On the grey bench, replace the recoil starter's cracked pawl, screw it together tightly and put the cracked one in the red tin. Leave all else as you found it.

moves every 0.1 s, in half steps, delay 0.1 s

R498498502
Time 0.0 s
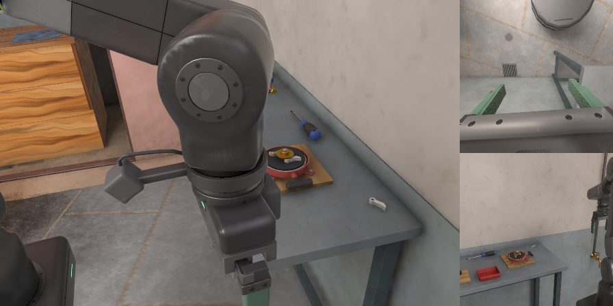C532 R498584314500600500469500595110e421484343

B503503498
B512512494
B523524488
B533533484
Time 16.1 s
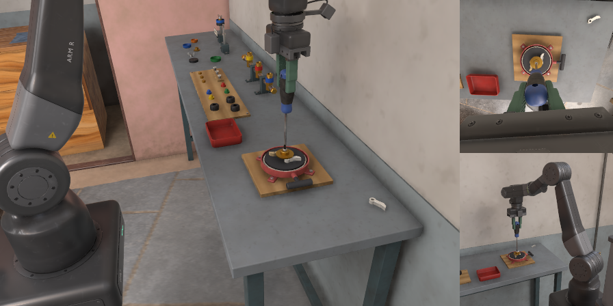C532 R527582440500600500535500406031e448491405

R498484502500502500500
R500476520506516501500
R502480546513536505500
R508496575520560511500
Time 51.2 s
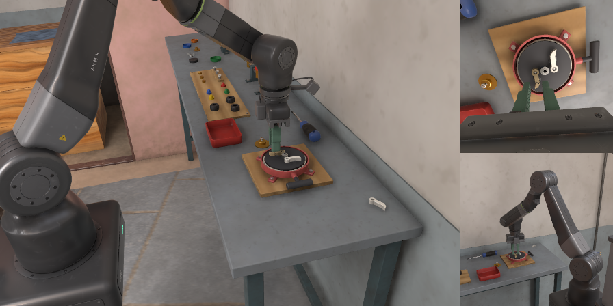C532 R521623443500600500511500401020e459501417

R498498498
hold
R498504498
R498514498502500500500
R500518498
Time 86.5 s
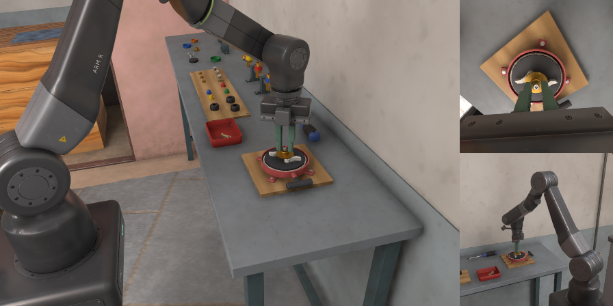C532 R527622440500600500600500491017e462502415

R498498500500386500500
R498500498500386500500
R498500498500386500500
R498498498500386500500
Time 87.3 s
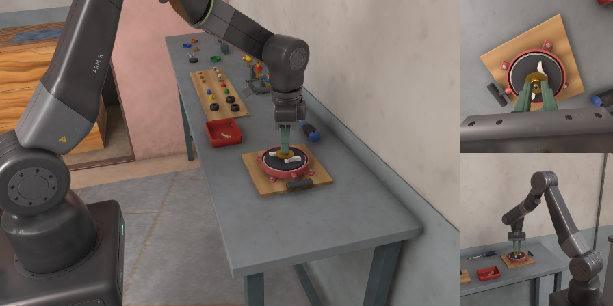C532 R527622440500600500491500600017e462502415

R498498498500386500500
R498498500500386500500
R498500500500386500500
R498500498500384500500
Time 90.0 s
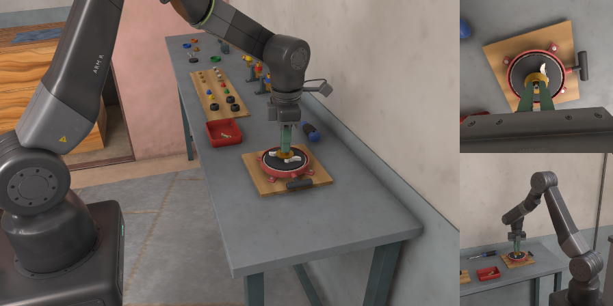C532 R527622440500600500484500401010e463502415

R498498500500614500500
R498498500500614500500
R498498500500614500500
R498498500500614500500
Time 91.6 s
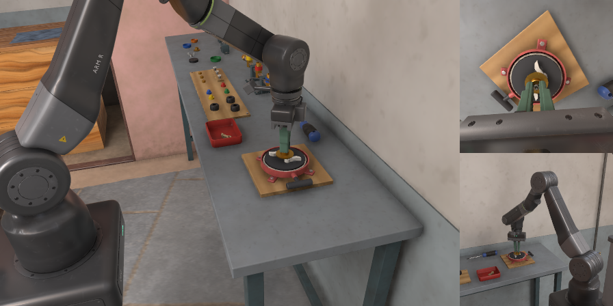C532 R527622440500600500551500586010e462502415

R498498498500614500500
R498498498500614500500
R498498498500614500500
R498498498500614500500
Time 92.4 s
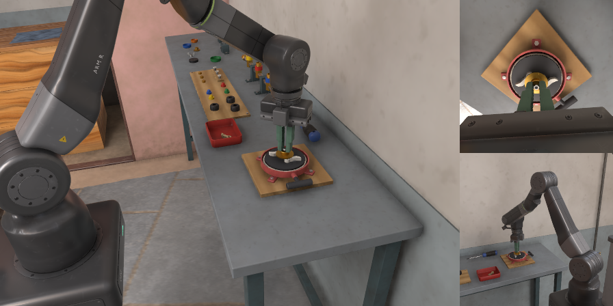C532 R527622440500600500586500448010e463502415

hold
hold
R498498500500494500500
R498498500500470500500
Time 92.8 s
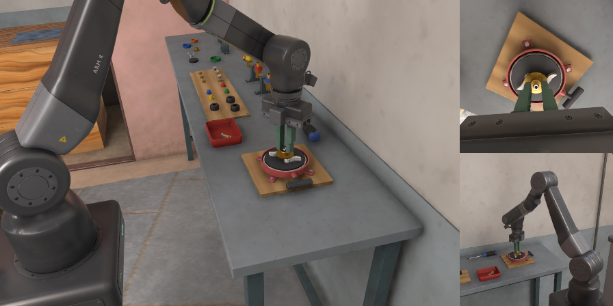C532 R527622440500600500575500434017e463502415

R498498498500442500500
R498498498500414500500
R498498500500396500500
R498500500500388500500
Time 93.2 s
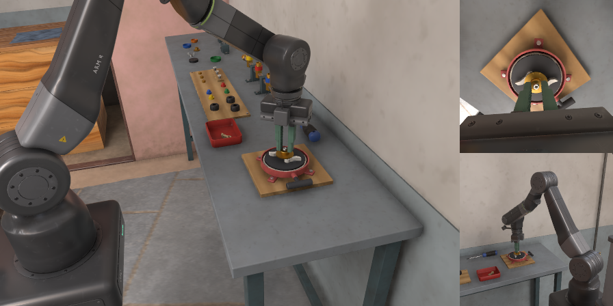C532 R527622440500600500595500470017e463502415

R498500498502386500500
R498498498502386500500
R498498498500386500500
R498498500500386500500
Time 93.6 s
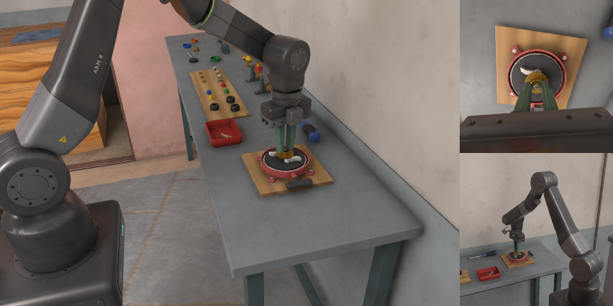C532 R527622440500600500585500553017e463502415

R498498500500386500500
R498498498500386500500
R498498498500386500500
R498498498500386500500
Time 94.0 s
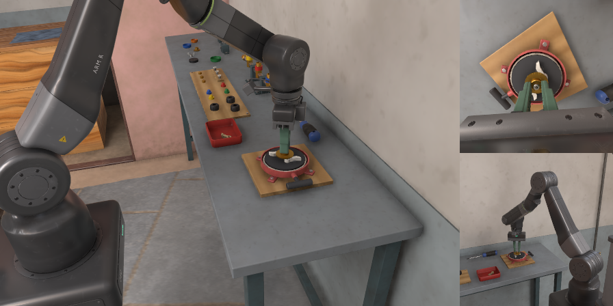C532 R527622440500600500513500599017e462502415

R498498498500384500500
R498500500500384500500
R498500500500386500500
R498498498500386500500
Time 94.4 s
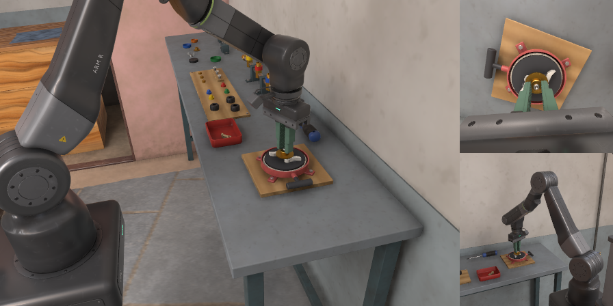C532 R527622440500600500432500573017e462502415

R500498498500386500500
R498498498500386500500
R498498500500386500500
R498498500500386500500
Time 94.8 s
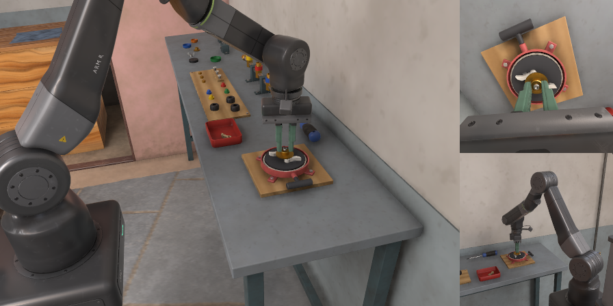C532 R527622440500600500400500494017e462502415

R498498498500386500500
R498498498500386500500
R498498498500386500500
R498500500500386500500
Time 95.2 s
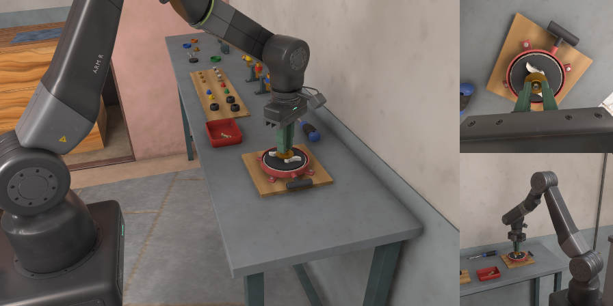C532 R527622440500600500441500420017e462502415

R498500500500390500500
R498498498500406500500
R498498498502426500491
R498498498502458500500
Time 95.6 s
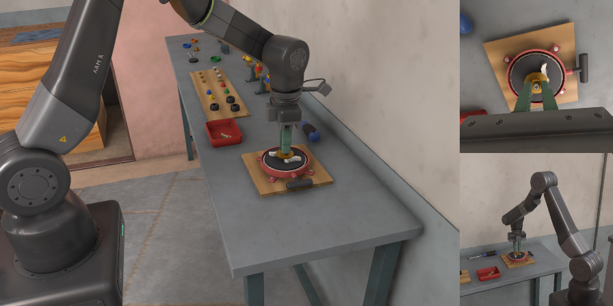C532 R527622440500600500517499402017e462502415

hold
hold
hold
R500498498500500500497
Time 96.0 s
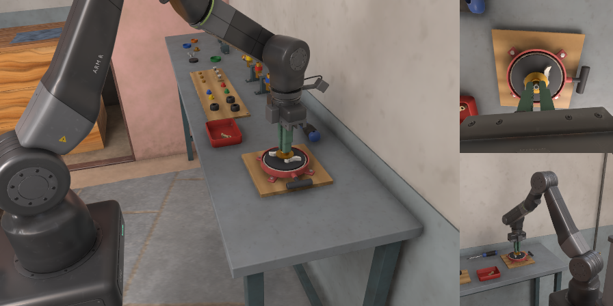C532 R527622440500600500535500407010e462502415

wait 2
R500498500498530500500
R500498500498562500500
R500498498500588498500
R500498498500606498500
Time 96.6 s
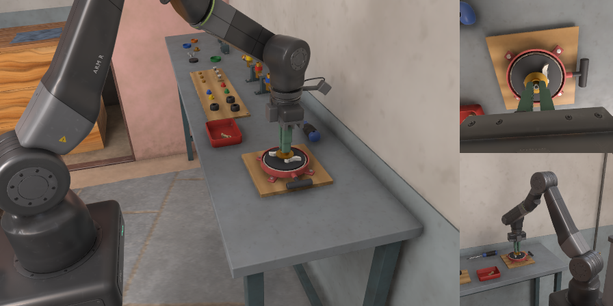C532 R527622440499600499514500401010e463502415

R500498498500614498500
R498498498500616500500
R498498498500616500500
R498498498500616500500
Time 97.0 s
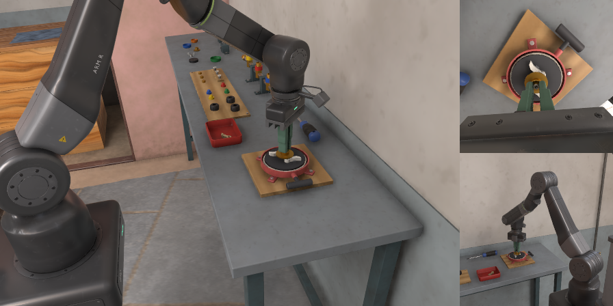C532 R527622440500600500435500424010e463502415

R498498498498614500500
R498498498498614500500
R498498498500614500500
R498498498500614500500
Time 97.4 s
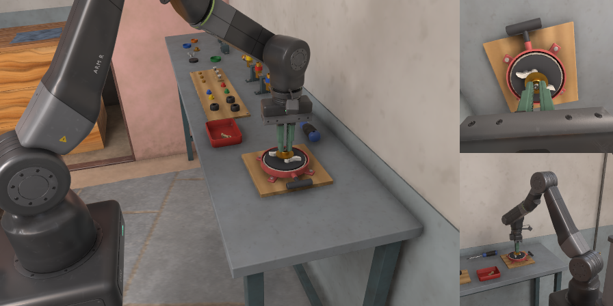C532 R527622440500600500401500512010e463502415

R498498498500614500500
R498498498500614500500
R498498498500614500500
R498498498500614500500
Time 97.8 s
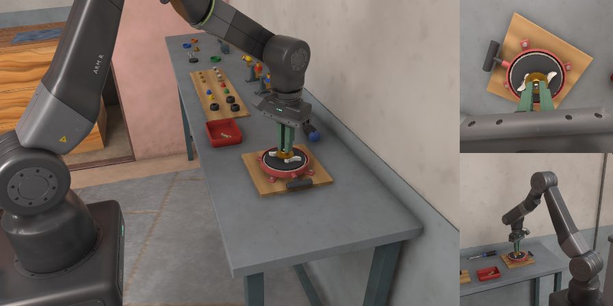C532 R527622440500600500446500584010e463502415

R498498498500614500500
R497498497500614500500
R497498497500616500500
R498498500500616500500
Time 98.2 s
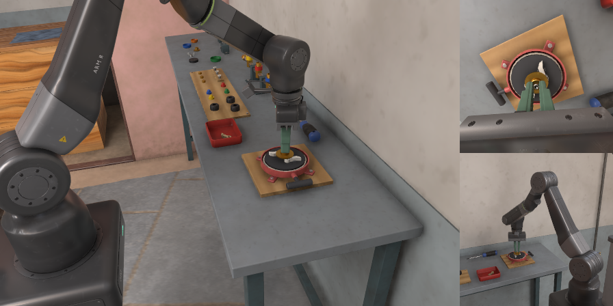C532 R527622440500600500519500598010e463502415

R498498500500614500500
R498498500500614500500
R498498500500614500500
R498498500500614500500
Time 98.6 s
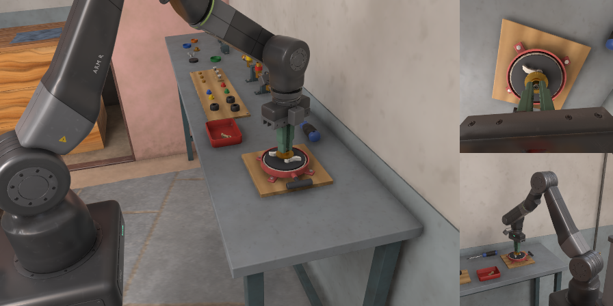C532 R527622440500600500588500547010e462502415

R498498500500614500500
R498498500500610500500
R498498500500594500500
R498498500500574500507
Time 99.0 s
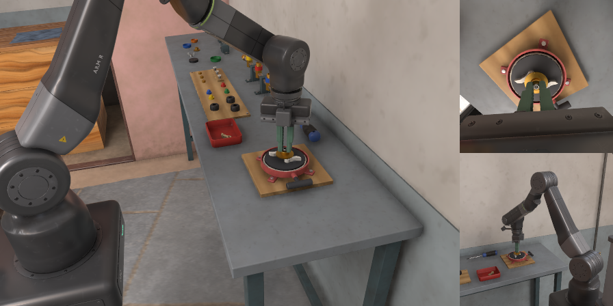C532 R527622440500600500593500464010e463502415

R498498500500542500500
hold
hold
hold
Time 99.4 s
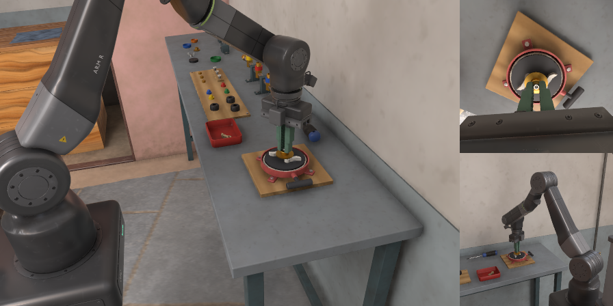C532 R527622440500600500575500434017e463502415

hold
R498498498500494498500
R498498498500470500500
R498498498500442500500
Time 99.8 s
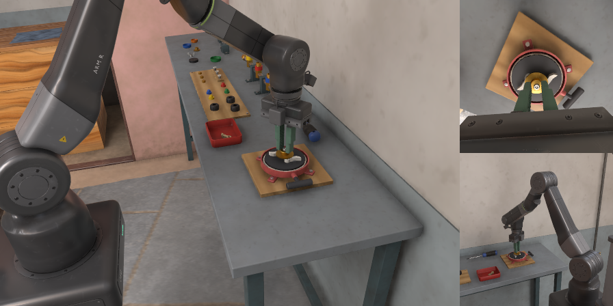C532 R527622440500600500578500438017e462502415

R500500498502416500500
R498498498502396500500
R498498498500386500500
R498498500500386500500
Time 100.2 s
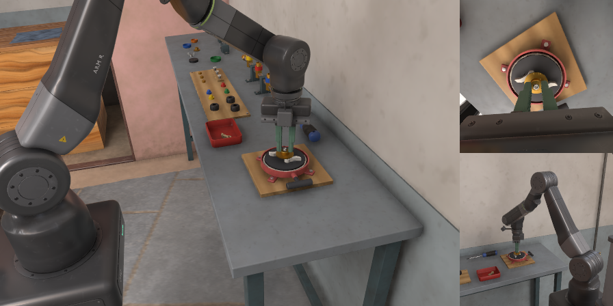C532 R527622440500600500600500490017e463502415

R498498500500386500500
R498498498500386500500
R498498498500386500500
R498500498500386500500
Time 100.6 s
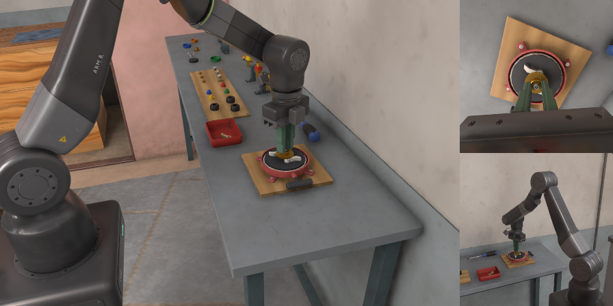C532 R527622440500600500571500571017e462502415

R498500500500386500500
R498498500500386500500
R498498498500386500500
R498498498500386500500
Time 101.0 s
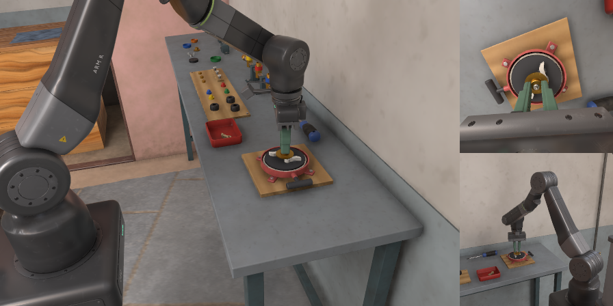C532 R527622440500600500491500600017e462502415

R498498498500386500500
R498498500500386500500
R498498500500386500500
R498498500500384500500
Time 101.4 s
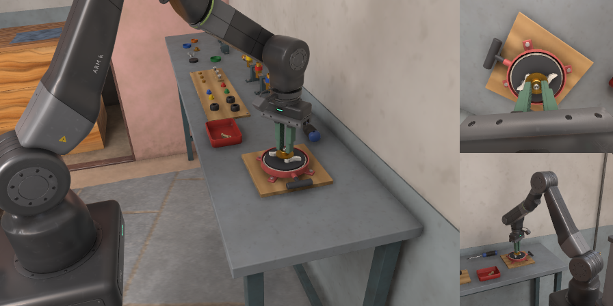C532 R527622440500600500412500548017e462502415

R500498498500384500500
R500498498500386500500
R498500498500386500500
R497500497500386500500
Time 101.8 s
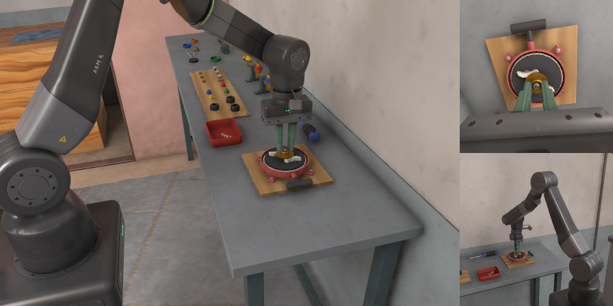C532 R527622440500600500404500473017e463502415

R498498498500386500500
R498498500500386500500
R498498500500386500500
R498498498500390500500
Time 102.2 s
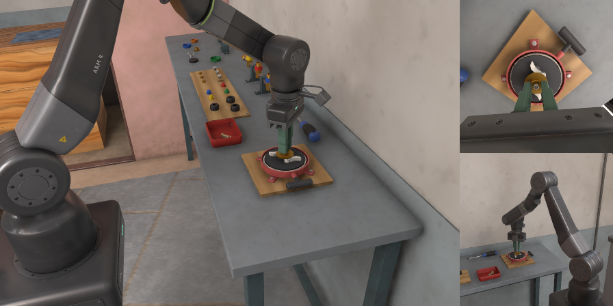C532 R527622440500600500460500409017e463502415

R498498498500406500500
R498498498502428500491
R498498500502458500500
hold
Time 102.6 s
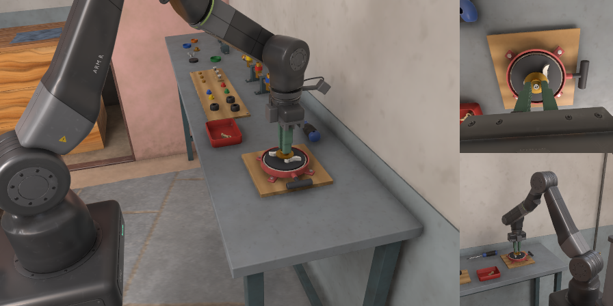C532 R527622440500600500529500404017e463502415

hold
hold
R498498498500500500497
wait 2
R498498498500530500500
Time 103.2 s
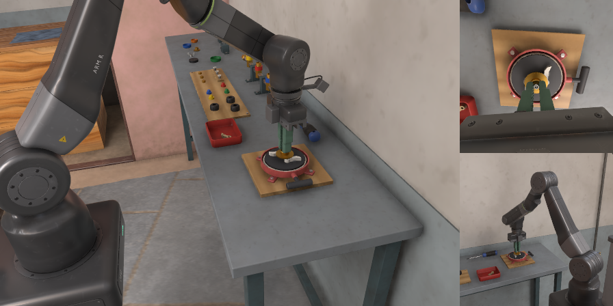C532 R527622440500600500536500407009e463502415

R498498498500562500500
R498498498500588500500
R498498498498606500500
R498498498498612500500
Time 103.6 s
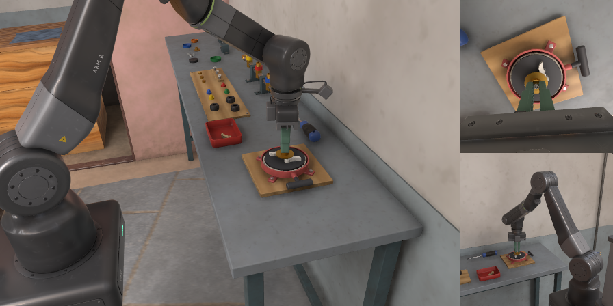C532 R527622440500600500484500401009e462502415

R498498498500614500500
R498498498500614500500
R498500498500614500500
R498500498500614500500
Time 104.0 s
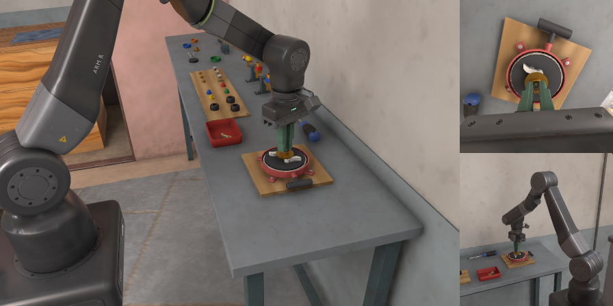C532 R527622440500600500414500449009e463502415

R498500498500614500500
R498500498498614500500
R498500498500614500500
R498500498500614500500
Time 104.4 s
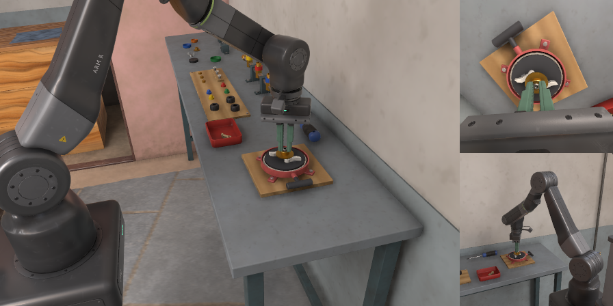C532 R527622440500600500406500533009e462502415

R498500498500616500500
R498500498500614500500
R498500498500614500500
R498500498500614500500
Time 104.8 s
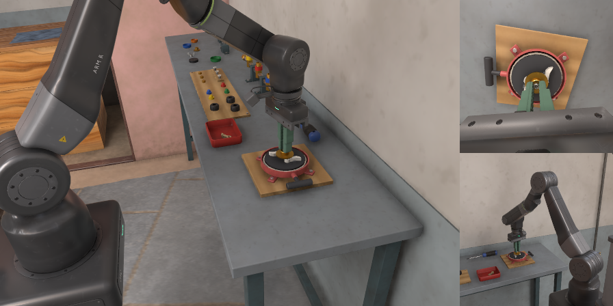C532 R527622440500600500466500594009e462502415

R498498498500614500500
R498498498500614500500
R498498500500614500500
R498498500500614500500
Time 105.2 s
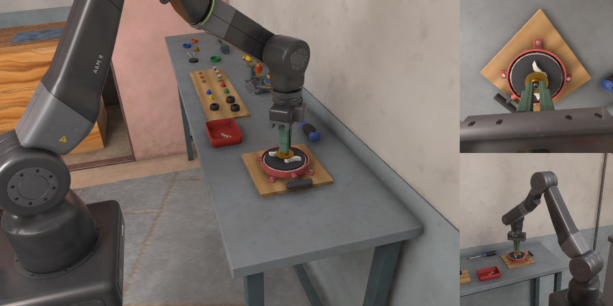C532 R527622440500600500550500586009e463502415

R498498500500614500500
R498498500500614498500
R498498500500614498500
R498498500500614500500
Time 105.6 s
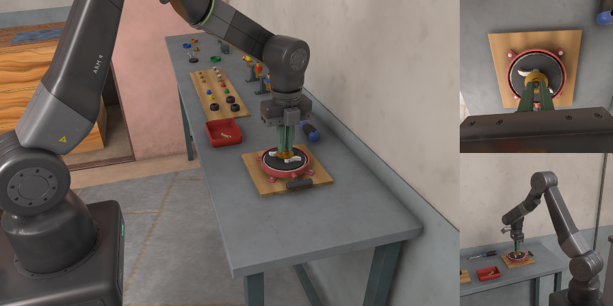C532 R527622440500600500599500517009e463502415

R498498500500612500500
R498498500500596498500
R498498500500572498508
R498498500502540500500
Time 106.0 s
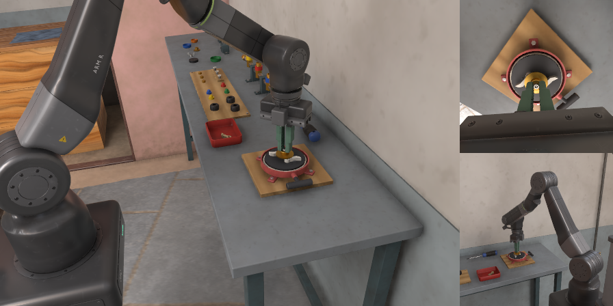C532 R527622440500600499579500438009e462502415

R498498500502514500500
R498498500500502500500
hold
hold
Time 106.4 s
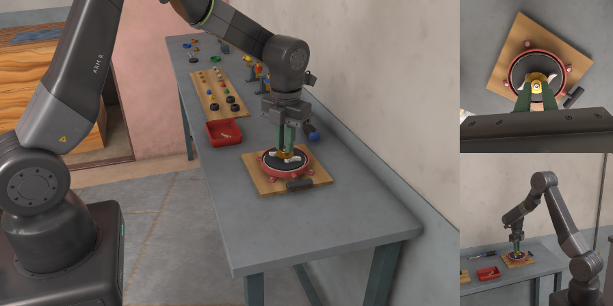C532 R527622440500600500575500434017e462502415

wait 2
R500480502500488500533
R503464507500470500500
R506468518500444500500
R509482526500420500500
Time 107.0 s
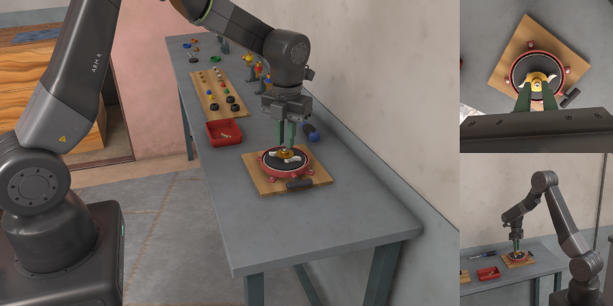C532 R528618441500600500582500442017e461501414

R510490531500406500500
R509492533502404500500
R509494533502404500500
R509494533500402500500
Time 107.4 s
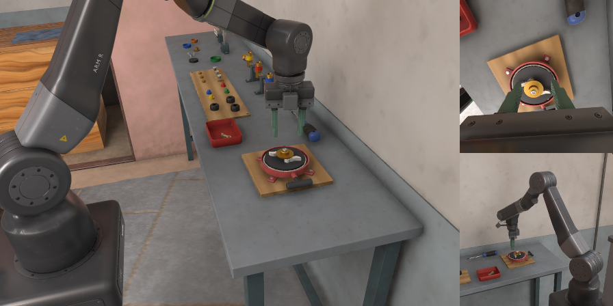C532 R530616449500600500599500515050e462503418

R509494533500402500500
R508494530500402500500
R510494531502402500500
R510492531502404500500
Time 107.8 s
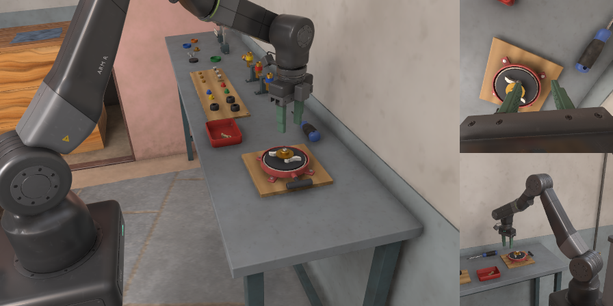C532 R532615455500600499569500573050e463505421

R510494531500404500500
R509494533500402500500
R509494533500402500500
R512494531502404500500
